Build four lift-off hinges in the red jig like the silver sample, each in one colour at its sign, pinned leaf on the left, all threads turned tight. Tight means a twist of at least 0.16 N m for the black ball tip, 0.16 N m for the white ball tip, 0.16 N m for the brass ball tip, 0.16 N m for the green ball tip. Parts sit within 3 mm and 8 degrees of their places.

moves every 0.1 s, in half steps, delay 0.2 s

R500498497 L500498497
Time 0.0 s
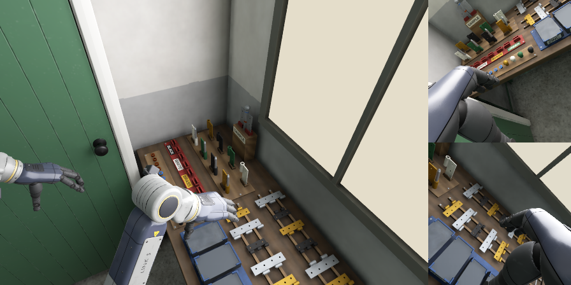C541 R498645340500600500583500556096t515488623i521606624m504606625r487607622l472604602e450653283 L391651366500600500417500444096t515512623i521394624m504394625r487393622l472396602e322661360

hold
Li501500500r500511501l500502501
Li502500500m501500500r500542494l502524507
Li502500500m502500500r502563467l506554496
Lr503550448l507560468
Ll505537455
Ll501510466
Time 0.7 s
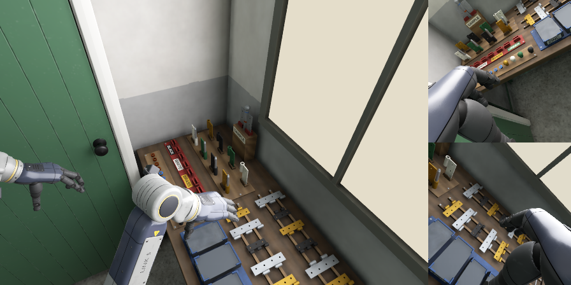C541 R498645340500600500583500556096t515488623i521606624m504606625r487607622l472604602e450653283 L391651366500600500417500444096t515512623i523394624m506394625r489458590l477451597e322661360

Ll500500486
Lt500499500i500502501m500501500r500499495l500499494
R502500487 L501508496503500502500t500491501i500512501m500509500
R509500474 L505520496505502506500t500489501i500514501m500512500e488500493
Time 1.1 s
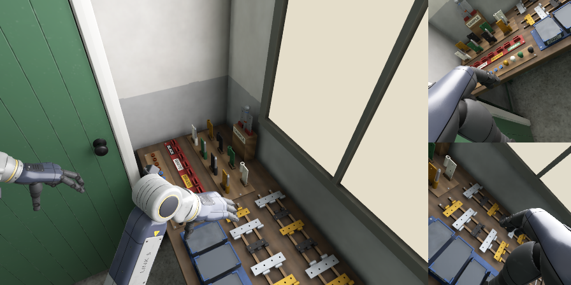C541 R498645340500600500583500556096t515488623i521606624m504606625r487607622l472604602e450653283 L391651366500600500417500444096t515512623i523394624m506394625r490461570l478462563e323661360

R523498450 L511544498509502512500t500486501i501511500m500512500e481500486
R537496425 L517570500516504519500t500488500i501510500m500512500e489514484
R546498407 L525588497518508519500t500487500i500511500m500512500
R549500402 L530596490515514516500t500487500i500511500m500512500
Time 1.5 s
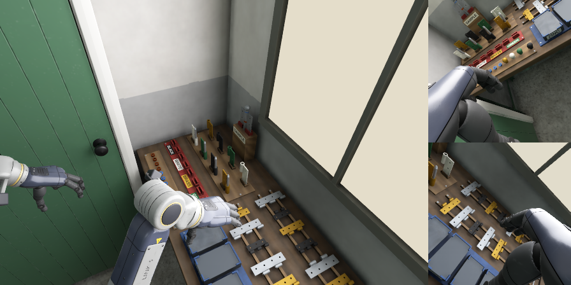C541 R501645333500600500583500556096t515488623i521606624m504606625r487607622l472604602e453656280 L393659367493600505417497444075t515498624i524409626m506407625r490460566l479461560e320662358

R550500400 L532598487514522508500t500488500i500511500m500512500
R549498399 L534594491515526496500t500490500i500512500m500512500
R546498399 L533584500518526489500t500491500i500513500m500512500
R545498404 L527572508522522481500t500491500i500506500m500511500e460542384
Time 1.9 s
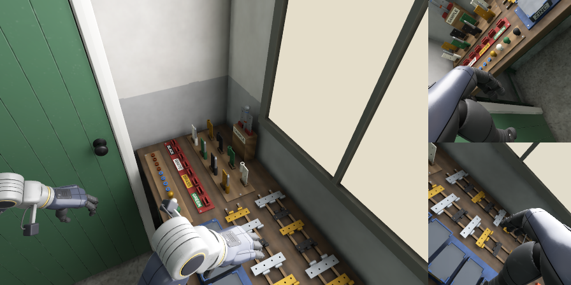C541 R514645309500600500583500556096t515488623i521606624m504606625r487607622l472604602e461660273 L400683366486597519410495457041t515482624i524426626m506425625r490460566l479461560e319674346

R538498423 L514562508526518479500t500492500i500505500m500505500e447518375
R524498448 L499558504530516480500t500496500m500503500e442494371
R512498471 L491556486531516486500t500500499i500503499
R504500488 L485554461530518490500t500495499i499504499m500504499r500500499l500500499e446458386
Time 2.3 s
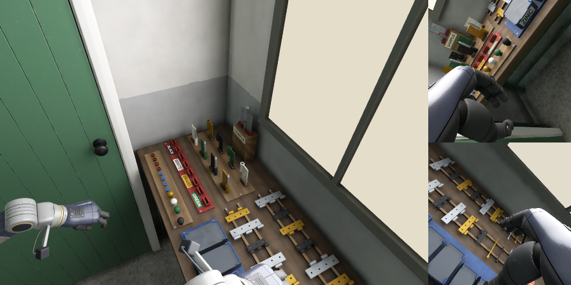C541 R522645293500600500583500556096t515488623i521606624m504606625r487607622l472604602e468660267 L405697368502592538405513472023t515472625i524435626m506434625r490460566l479461560e310679320

L490544434528522496500t500499500i500500499m501501500r499500500e457452397
L501534413524526498500i500499500r499500500e470454414
R500498497 L518520400521528499500r500500501l501500500e486466426
L530508397518528499500m500499500e500480434
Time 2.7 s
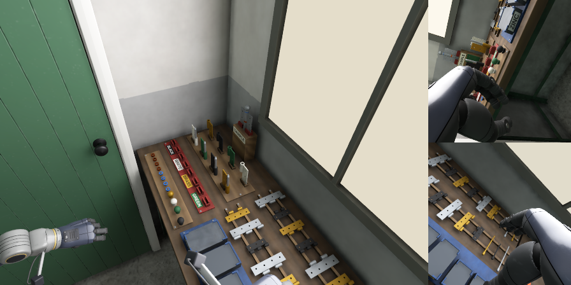C541 R523645292500600500583500556096t515488623i521606624m504606625r487607622l472604602e468660267 L404706357512582556403521491020t515471624i524436625m507436625r490460566l478461559e300670297

L545492404514522498500
R498500499 L558478416512514497500
L573466447506500495500e564560458
L582460484499486492500e596592480
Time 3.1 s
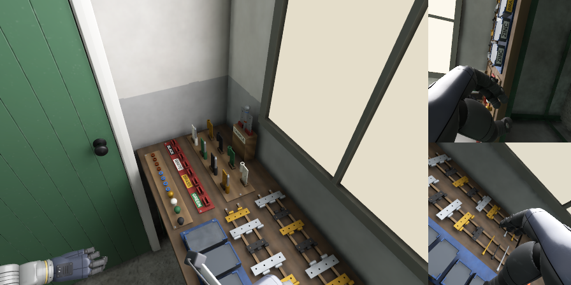C541 R523645292500600500583500556096t515488623i521606624m504606625r487607622l472604602e469660267 L412705339522575563403522508021t515471624i524436625m507436625r490460567l479461559e305669281

L580462518490476493500e620606503
L568468539485470494500e630602533
L559470555479472494500e632590565
L553468563475474496500
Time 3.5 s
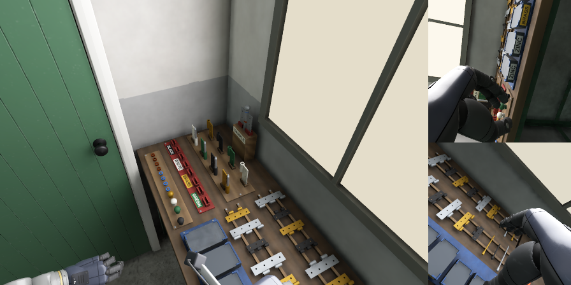C541 R523645292500600500583500556096t515488623i521606624m504606625r487607622l472604602e468660267 L429697338517575564404526495021t515471624i524436625m507435625r490460567l479461559e329690281

L546464572474476498500
L538458579474478501500
L523450583474484505500
L504444581478488509500
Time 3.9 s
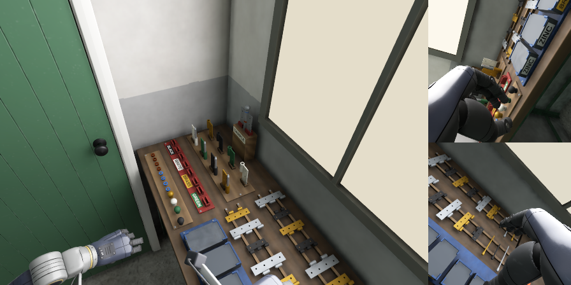C541 R523645292500600500583500556096t515488623i521606624m504606625r487607622l472604602e468660267 L440690355506586550408525469021t515471624i524436625m507435625r490460567l479461559e358702304

L492450567483492510500
L490464543488496506500
L493478522495498504500
hold
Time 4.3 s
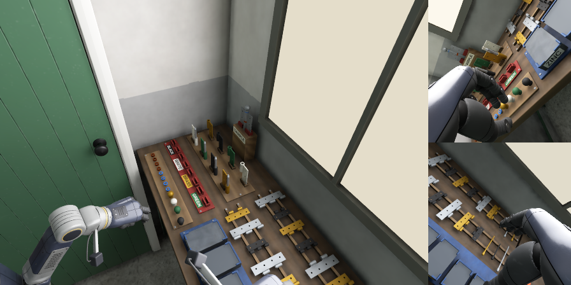C541 R523645292500600500583500556096t515488623i521606624m504606625r487607622l472604602e468660267 L440681369498593537409514461021t515471624i524436625m507435625r490460567l479461559e375698326

L498498499500500500500
hold
hold
hold
